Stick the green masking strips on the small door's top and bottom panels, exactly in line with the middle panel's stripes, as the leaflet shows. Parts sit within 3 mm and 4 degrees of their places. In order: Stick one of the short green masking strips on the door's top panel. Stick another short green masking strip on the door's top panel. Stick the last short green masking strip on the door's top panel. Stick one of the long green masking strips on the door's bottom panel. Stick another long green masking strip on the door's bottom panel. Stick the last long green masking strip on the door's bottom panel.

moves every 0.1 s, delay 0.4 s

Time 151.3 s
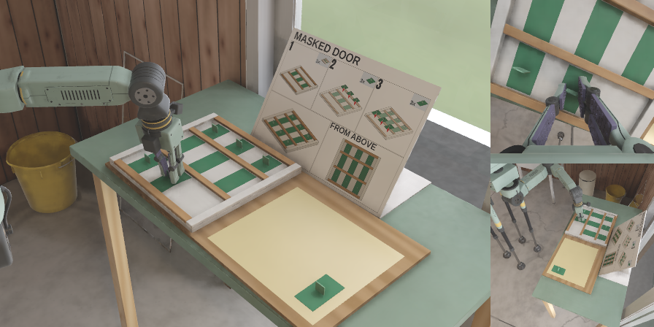C535 R461700531509598518590500456022e365642511

R500505500
hold
R499504500501500501489
hold
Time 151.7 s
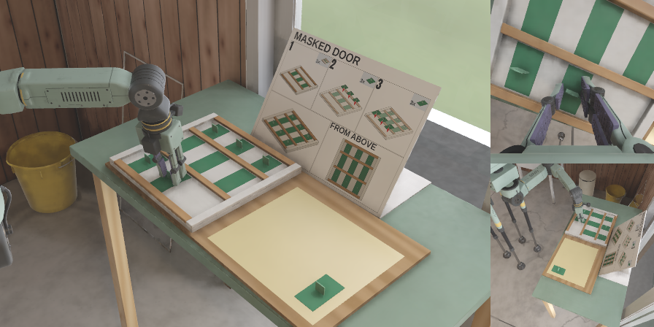C535 R461701531509598518589500455030e365643511

hold
hold
hold
R500504500500500500495
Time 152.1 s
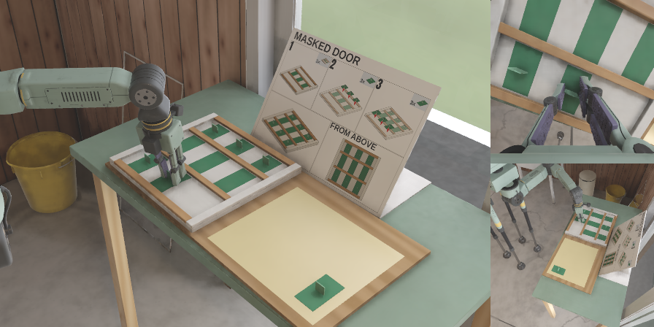C535 R461701531510598517589499455025e365643511

hold
hold
R500500500
R500497500
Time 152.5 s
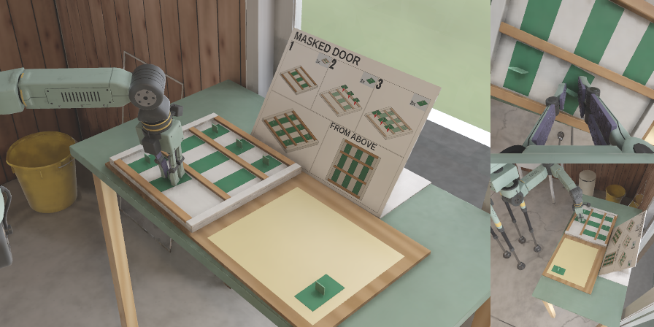C535 R461701531509598517590499455020e365643511

hold
hold
hold
R500500500
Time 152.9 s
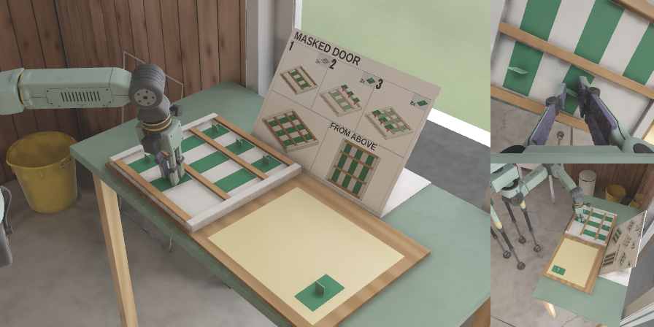C535 R461701531510598517590499456020e365643511

hold
hold
R500498500500497500500
R500496500500495500500
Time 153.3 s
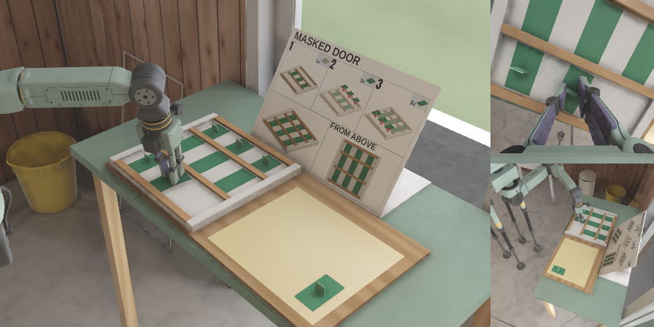C535 R461700531509598518590499455020e365643511

R500497500500494500500
R500498500500494500500
R500499501500496500500
hold
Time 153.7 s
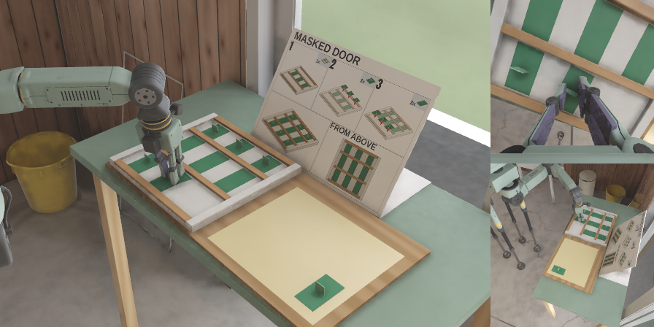C535 R461700531509598518590499457020e365642511

R500500500
hold
hold
hold
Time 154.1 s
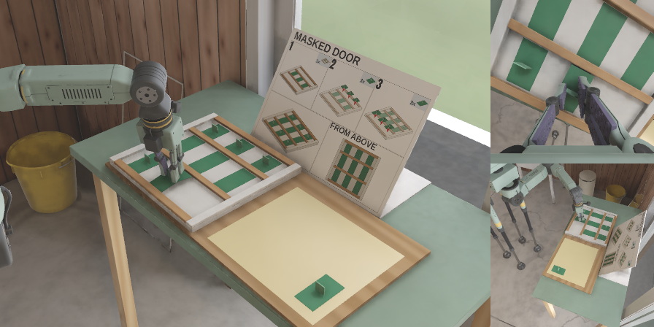C535 R461699531508598518593499464020e366641511

R499502500
R499504499
R500505499
R500505500
R500504500
R500503500
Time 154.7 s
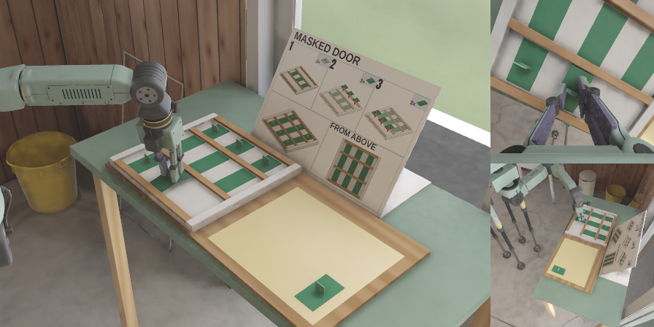C535 R461700531508598518593499464020e366641511

R500503500
R500503500500500500500
hold
hold
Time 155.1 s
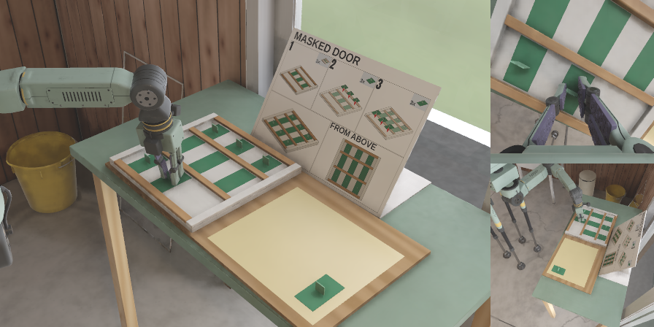C535 R461701531508598518593499464020e366642511

R500503500
hold
hold
R500500500
R500498500
R500497500
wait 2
